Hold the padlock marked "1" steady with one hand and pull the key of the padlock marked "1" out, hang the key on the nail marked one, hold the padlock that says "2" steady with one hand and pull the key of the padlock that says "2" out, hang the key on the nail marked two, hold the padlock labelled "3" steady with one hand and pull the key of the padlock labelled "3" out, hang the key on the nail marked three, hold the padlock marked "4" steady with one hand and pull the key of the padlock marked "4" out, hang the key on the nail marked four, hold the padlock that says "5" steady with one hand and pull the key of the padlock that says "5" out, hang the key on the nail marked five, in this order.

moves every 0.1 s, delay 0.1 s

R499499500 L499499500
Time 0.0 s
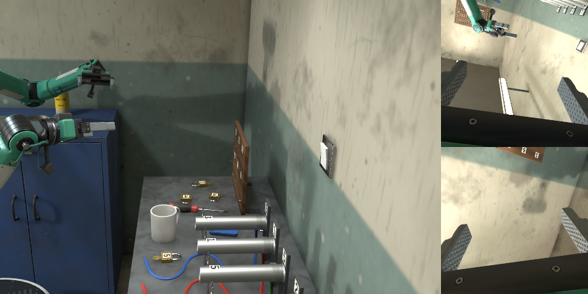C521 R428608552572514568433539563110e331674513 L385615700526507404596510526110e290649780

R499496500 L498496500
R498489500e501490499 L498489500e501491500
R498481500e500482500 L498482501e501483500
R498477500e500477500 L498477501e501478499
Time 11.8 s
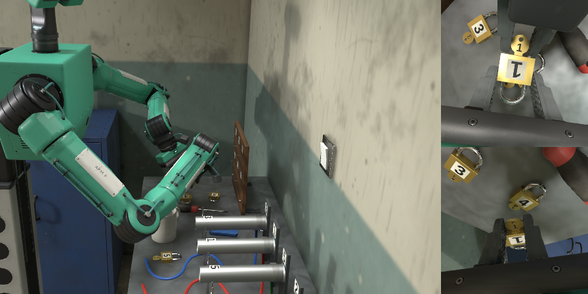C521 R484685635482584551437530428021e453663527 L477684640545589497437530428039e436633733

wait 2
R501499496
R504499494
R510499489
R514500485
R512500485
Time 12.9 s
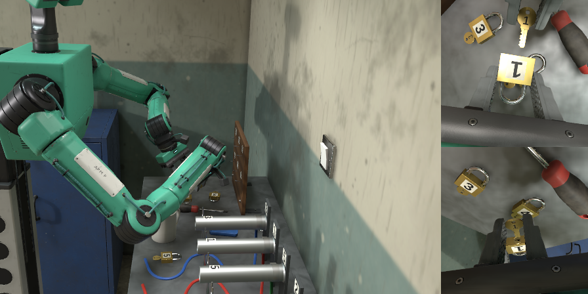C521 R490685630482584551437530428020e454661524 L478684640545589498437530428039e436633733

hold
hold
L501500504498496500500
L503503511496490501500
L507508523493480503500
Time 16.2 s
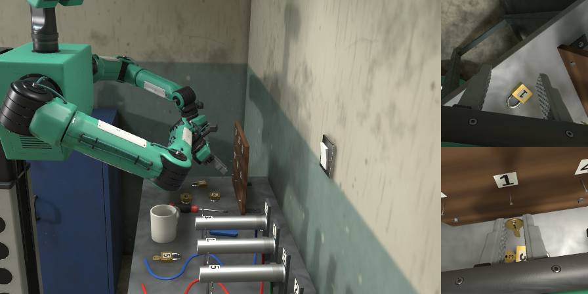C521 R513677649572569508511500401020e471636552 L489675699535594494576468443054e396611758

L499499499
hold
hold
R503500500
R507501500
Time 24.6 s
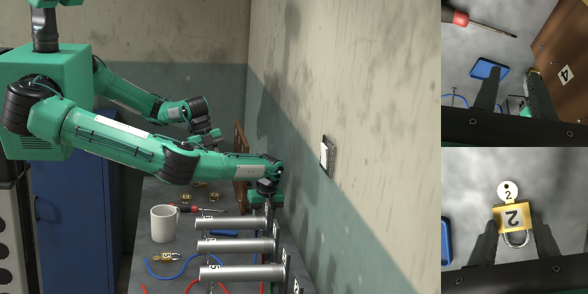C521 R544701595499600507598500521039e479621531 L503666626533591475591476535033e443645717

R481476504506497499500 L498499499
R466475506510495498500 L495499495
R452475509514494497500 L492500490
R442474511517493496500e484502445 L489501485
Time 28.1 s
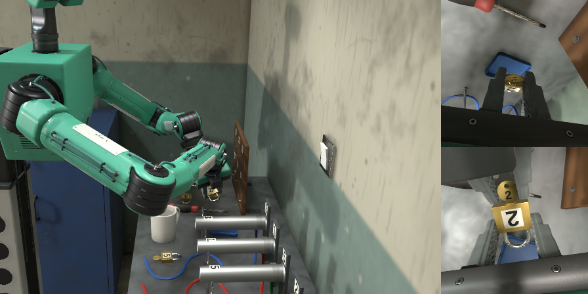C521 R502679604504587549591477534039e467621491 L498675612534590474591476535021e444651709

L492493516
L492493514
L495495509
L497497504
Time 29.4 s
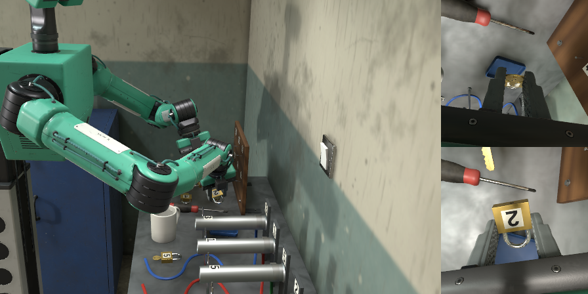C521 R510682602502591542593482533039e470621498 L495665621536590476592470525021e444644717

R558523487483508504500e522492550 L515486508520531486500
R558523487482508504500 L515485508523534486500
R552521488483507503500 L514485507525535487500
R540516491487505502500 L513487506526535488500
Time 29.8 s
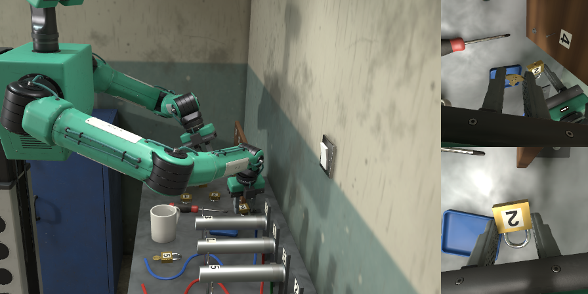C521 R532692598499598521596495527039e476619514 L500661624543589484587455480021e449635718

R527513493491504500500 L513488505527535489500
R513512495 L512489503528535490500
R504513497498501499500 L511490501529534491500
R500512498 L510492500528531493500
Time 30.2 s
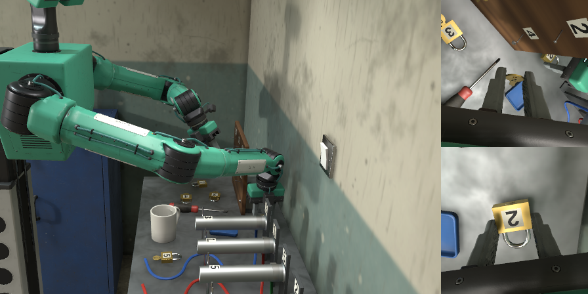C521 R544698596498600508598500521039e479620530 L506656627551586495555462425021e455622718

R499509499 L511493500526527494500
R499505499 L514497500520521496500
R498502500500500500515 L517499500514514498500
L515500501507507499500
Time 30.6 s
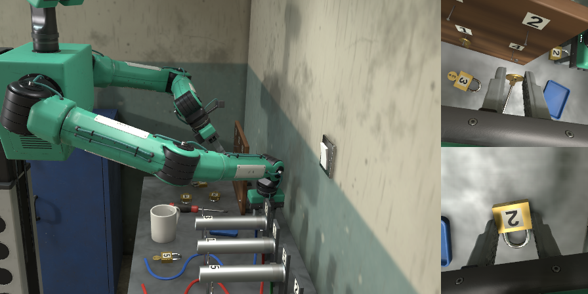C521 R545703595498600507598500521039e478622532 L512654627558581504518492402021e461612715

L510501500502503499500
R499496499 L504500500
R499491499
R499479499e504489498
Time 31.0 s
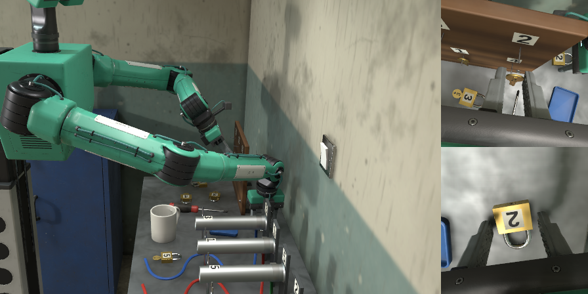C521 R545702595498600507598500521054e478622531 L517655627559580505511498401021e461611715

R496470498e504483491
R484470499
R472479500501500500500 L499499499501500500500
R478489500
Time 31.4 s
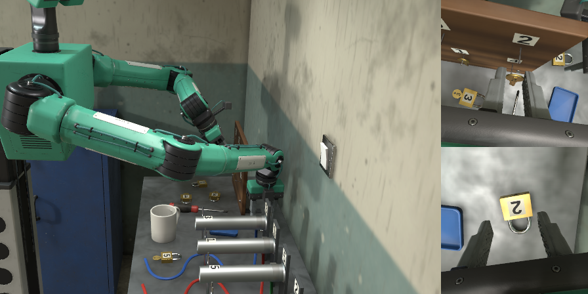C521 R542693595498600507598500521054e479616526 L517655627559580505511498401021e462611715

hold
R498500500
hold
hold
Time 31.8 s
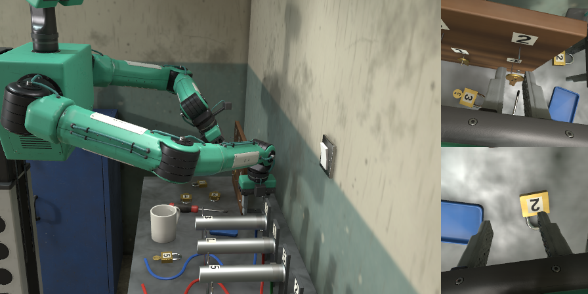C521 R537690595498600508598500521054e479615521 L517655627559580505511499401021e462610714

L502498499
L506498499
L508499500
L506500500
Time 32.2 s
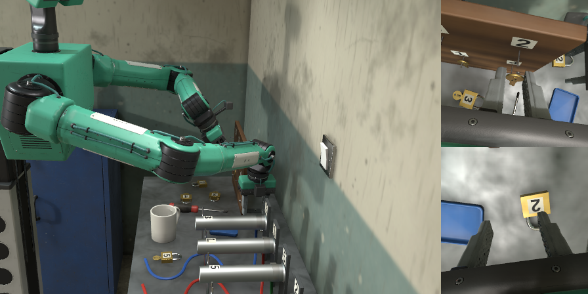C521 R537690595498600508598500521054e479615521 L519654627559580506511499401021e462610714

L503500500
hold
L499499500
hold
hold
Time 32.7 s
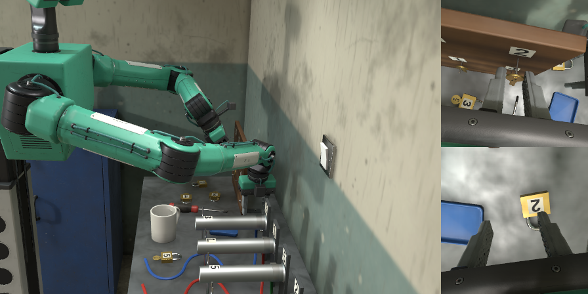C521 R537690595498600508598500521054e479615521 L520655627559580505511499401021e462610714

hold
L499499499
L500499499
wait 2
L500499500
hold
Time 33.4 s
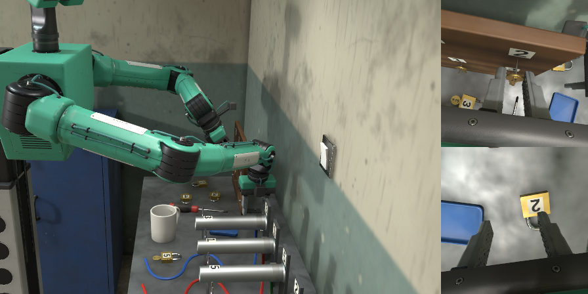C521 R537690595498600508598500521054e479615521 L521655627559580505511499401021e462610714

L500499500
L500500500
L501500500
L502500500
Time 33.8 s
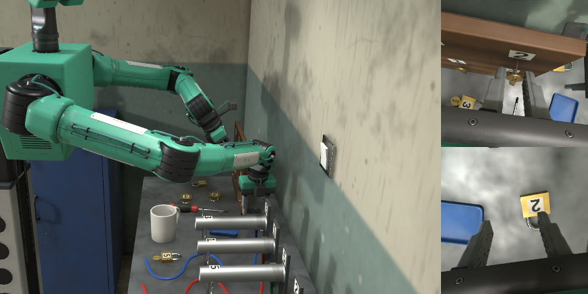C521 R537690595498600508598500521054e479615521 L521655627559580505511499401021e462610714

L503500500
L503500500
hold
hold
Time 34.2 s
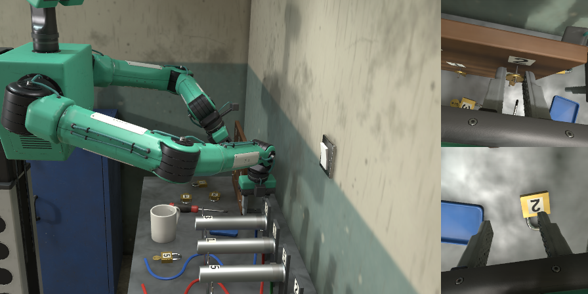C521 R537690595498600508598500521054e479615521 L523655628559580505511499401021e462610713

hold
L499499500500500500512
hold
hold
hold
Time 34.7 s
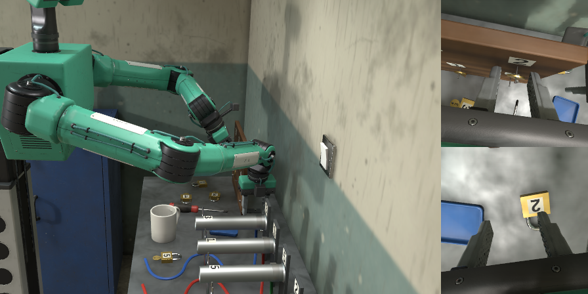C521 R537690595498600508598500521054e479615521 L523655628559580505511499401033e462610713

hold
hold
hold
L499499499
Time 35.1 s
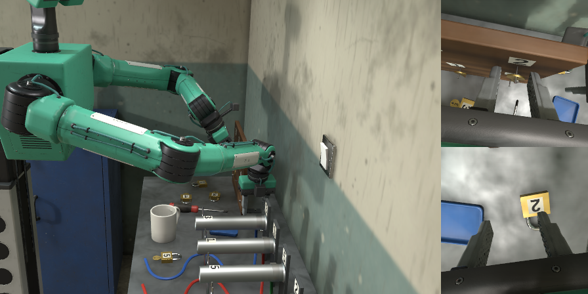C521 R537690595498600508598500521054e479615521 L523655628559580505511499401033e462610713

R498498500
R492497501501501500500 L491497499e499504500
R483495502502501500500 L481495499
R467491506505502499500 L473496501497497500500
R453487510508504499500e492500468 L470500504493493500500
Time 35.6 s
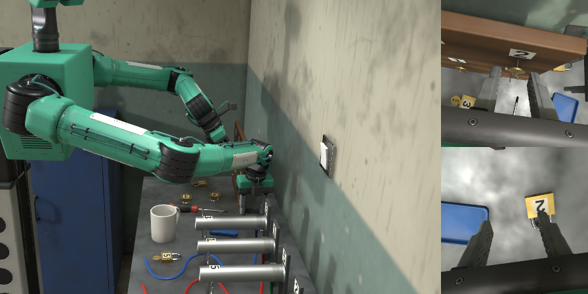C521 R534690596498600509598500520054e478615518 L519655628559580505511499401033e462611714

R443486516511505499500e490502467 L472510513487485502500
R441487521512506500500e489506472 L476520523480476503500
R447491528513506501500e490513483 L478528531474468504500
R456495533514506501500e493516494 L477533535471464505500
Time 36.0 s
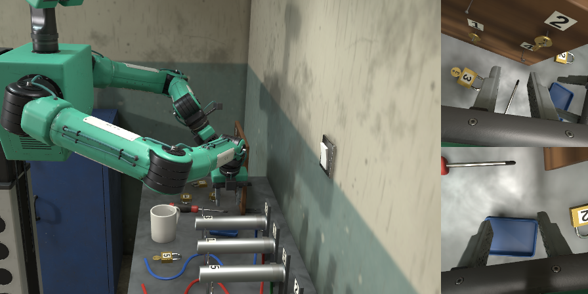C521 R509684603501597525599496512054e474617503 L507660634556583502537477410033e451621725

R467499538514506501500 L477535536470462506500
R478503542514506501500 L477535535471461507500
R489508546514506501500 L480533532473463507500
R499512549514506501500 L483530527477466507500
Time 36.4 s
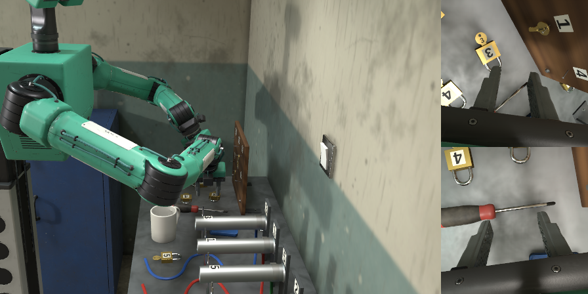C521 R498684617502591541600496504054e472623505 L499673647550586495574454451033e436629735

R508515548513505501500 L488522520483475506500
R514515545511504501500e500521534 L492514512489484504500
R515512534508503500500e500514529 L496506506495492502500
R511508522505502500500e500509520 L498502501
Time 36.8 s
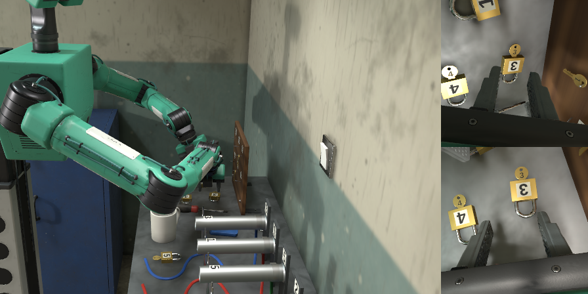C521 R500690637504582557600498496054e471634517 L494683656546588490588454496033e422633742

R506504510503501500500
hold
hold
hold
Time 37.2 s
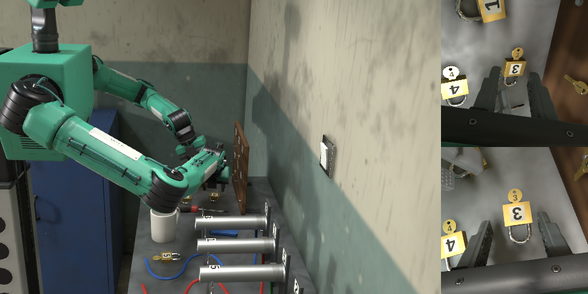C521 R503693643505580560600499494054e471637522 L493684657545589490589454498033e422633742

hold
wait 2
R499499498 L499499498
hold
hold
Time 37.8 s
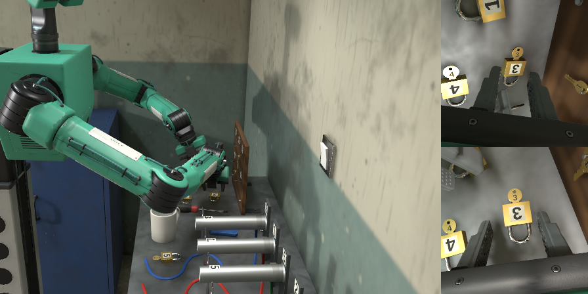C521 R503693643505579560600499494054e471636522 L493684656545589490589454498033e422633742

hold
R500506502500501500500
R501513504
R501518506500501499500
R501518506
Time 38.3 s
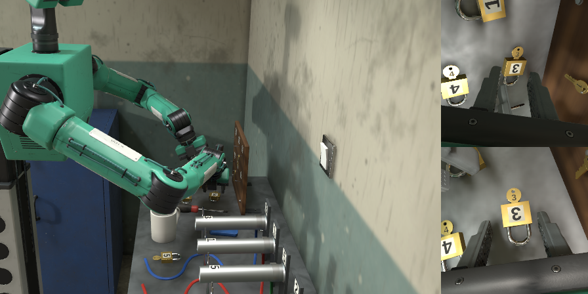C521 R503696644505580560600499493054e471638524 L493684656546589490589454498033e422633742

R500514504
R500507502500500500460
R500501500500500500460
R499499499500500500460
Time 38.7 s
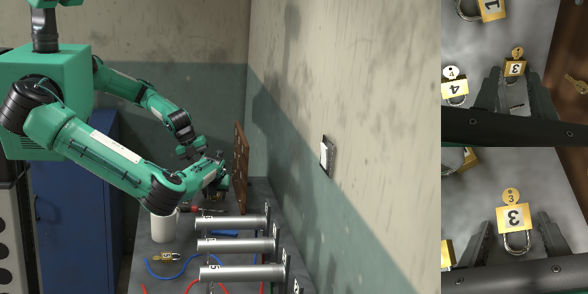C521 R504702646506580560600498493050e470641527 L493684656545589490589454498033e422633742

R499499499500501500490
R499499499500501500490
R499499499500500500490
R499498499
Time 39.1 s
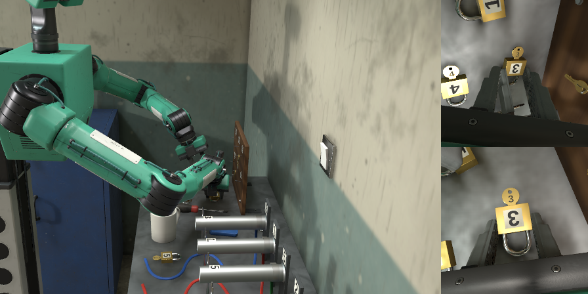C521 R504702646506580560600498492039e469641527 L493684656545589490589454498033e422633742

R499494499
R499489499501500499500
R498483498502499496500 L500499497
R496480496504498492500 L501499495
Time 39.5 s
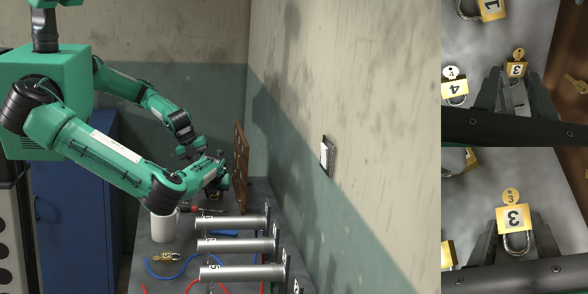C521 R504699646507579561600497492039e470640525 L493684656545589490589454498033e422633742

R494483493507496485500 L501499493
R492489490509495479500 L501499492
R490491490509494476500 L501499492
R490491491508495476500 L501499493
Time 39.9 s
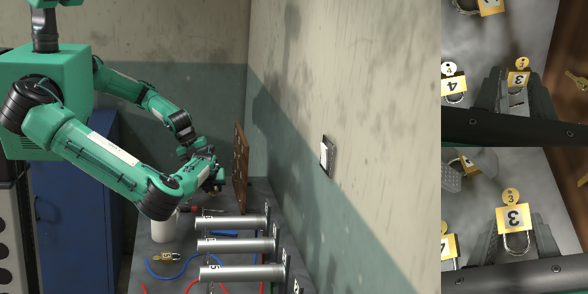C521 R502694644518572567598479496039e468641518 L494684654545589490589454498033e424635740

R492492494506497481500 L501500494
R495495496504499488500 L501500494
R498496497
R499498498501500498500
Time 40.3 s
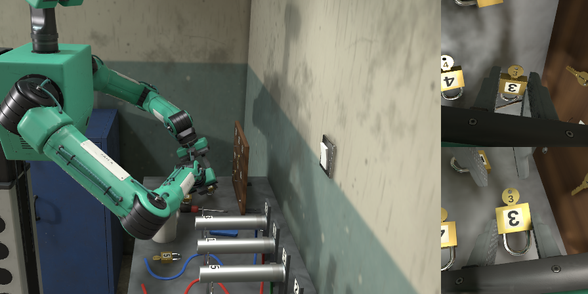C521 R499691641532558575589454498039e461649510 L495684652545589490589454498033e425636739

R499499499
hold
L500500499
L503506496
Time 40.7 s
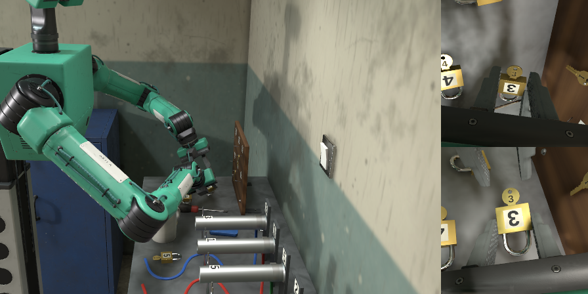C521 R499691641533557575588452498039e460650510 L495684652545589490589454498033e426636738

L507511493499500499500
L508513493
L507512494
L503508496
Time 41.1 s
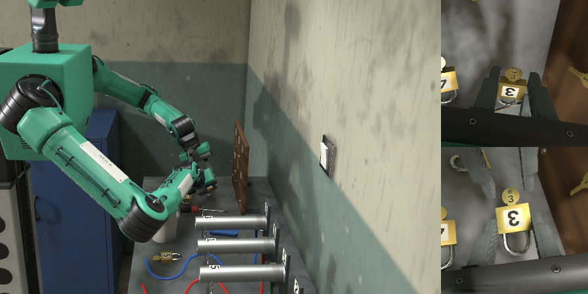C521 R499691641533557575588452498039e460650510 L498688650546588489589453499033e427638736

L500503497
L499500499
hold
L499499500500500500467
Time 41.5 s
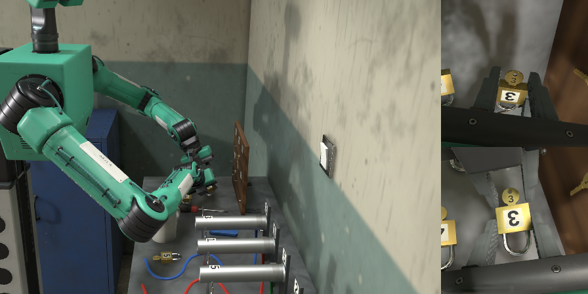C521 R499691641533557575588452498039e460650510 L499690649546588489588453499033e427640735

hold
hold
hold
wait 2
L499499502
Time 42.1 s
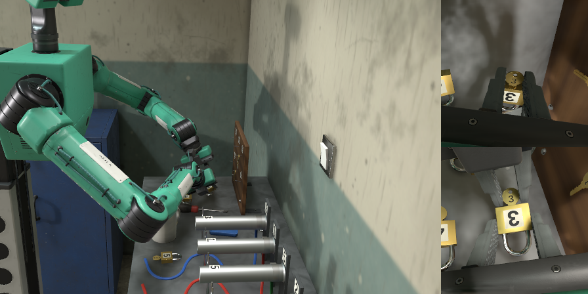C521 R499691641533557575588452497039e460650510 L499690649546588489589454499021e427640735

L499498506
L499497514
L498496519
L498496517
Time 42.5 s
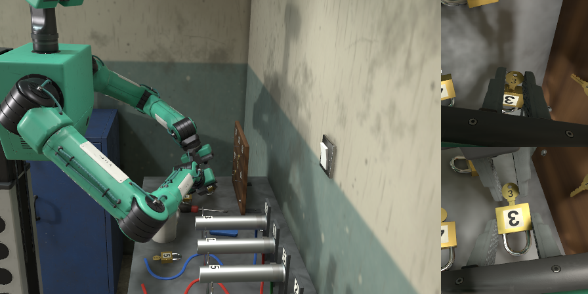C521 R499691641533557575588452497039e460650510 L499690653546588489589454498021e426638737

L498497510
L499498505
hold
hold
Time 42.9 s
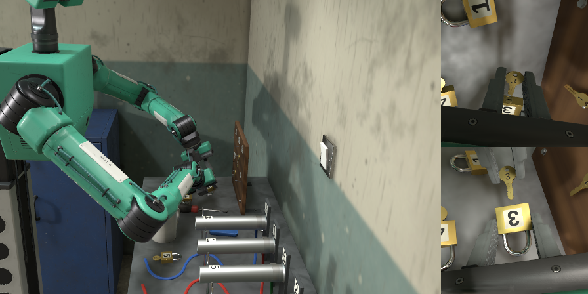C521 R499691641533557575588452498039e460650510 L499689657546588489588453499021e423636740

hold
R500500501499500503500 L499488504501501499500
R502501502498501508500e513485508 L499478509503503498500
R504503505496502515500 L501476510506509496500
R506506507493503521500 L502479507511515494500
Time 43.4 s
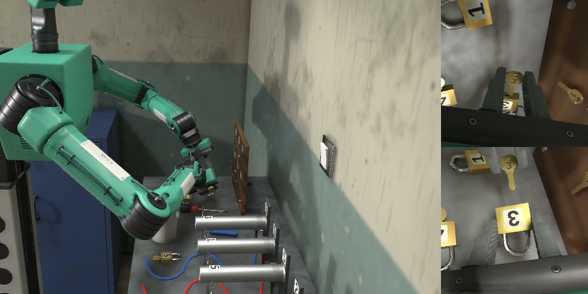C521 R500692641530560574590457498039e462647511 L498685659547588490588452496021e422633742

R507506508491505524500 L504477507518523491500
R507505508491505523500 L506473507523528489500
R504505506493504518500 L506470509526531489500
R502506503495503512500 L507468509528531489500
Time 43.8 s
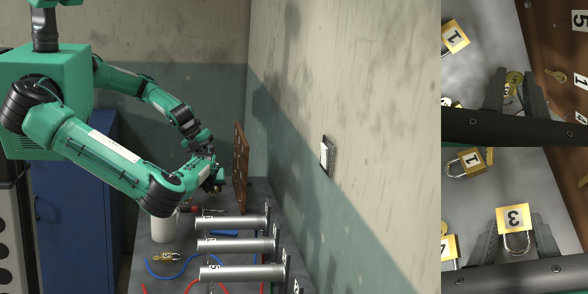C521 R503695645513575565599487495039e470638521 L500676662555583495575448459021e423626745

R500509500497502506500 L508467510530531489500
R500512499 L509467511531530490500
R499512499 L511469511530527492500
R499508500 L512472510528523493500e505480503
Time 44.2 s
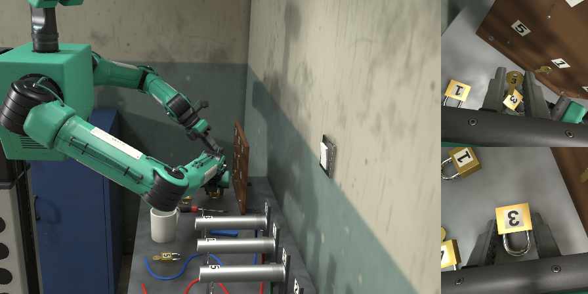C521 R504700646506580560600498492039e471639527 L504661668567574503534472410021e424615748

R499504499 L515480509521517494500
R499501499500500500515 L518487506515511496500
L515495503508505498500
R499498499 L510498501503502499500
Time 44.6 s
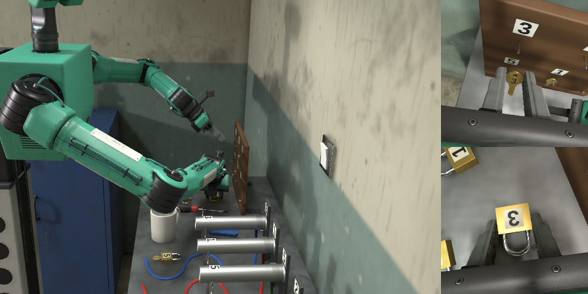C521 R504702646506580560600498492047e470639527 L510654671573568507513496401021e425611748

R499494497 L505499500
R497488495
R491479491499499500500
R482473487498498500500e506483484
